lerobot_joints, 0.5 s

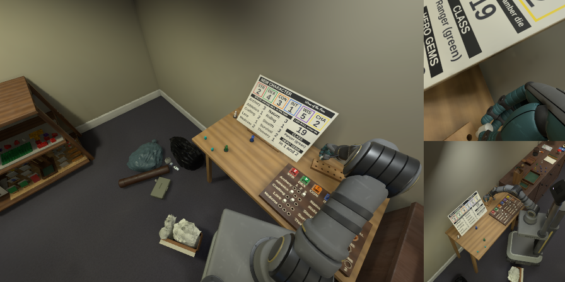R joints 22 45 -9 89 -115 -26 96, 564 -204 821, 0 0 -100, 100 4 0, 6, tips 12 31 104, 20 49 106, 6 49 106. Torso joints 518. Base. Camera 11 181 1483, 58 19 -80, 31 -95 0
{"j1.pos": 22.3, "j2.pos": 45.4, "j3.pos": -9.0, "j4.pos": 88.9, "j5.pos": -115.4, "j6.pos": -26.0, "j7.pos": 96.1, "grip.pos": 8, "thumb_x.pos": 12.4, "thumb_y.pos": 30.5, "thumb_z.pos": 104.3, "index_x.pos": 20.0, "index_y.pos": 49.1, "index_z.pos": 105.8, "middle_x.pos": 5.5, "middle_y.pos": 49.4, "middle_z.pos": 105.6, "t1.pos": 518.4, "forward.pos": 0.0, "left.pos": 0.0, "turn_left.pos": 0.0}

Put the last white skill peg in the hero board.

{"j1.pos": 32.4, "j2.pos": 32.5, "j3.pos": -2.9, "j4.pos": 106.9, "j5.pos": -120.2, "j6.pos": -43.6, "j7.pos": 64.1, "grip.pos": 0, "thumb_x.pos": 13.3, "thumb_y.pos": 36.2, "thumb_z.pos": 102.8, "index_x.pos": 19.9, "index_y.pos": 45.1, "index_z.pos": 104.8, "middle_x.pos": 5.4, "middle_y.pos": 46.9, "middle_z.pos": 103.8, "t1.pos": 518.8, "forward.pos": 0.0, "left.pos": 0.0, "turn_left.pos": 0.0}
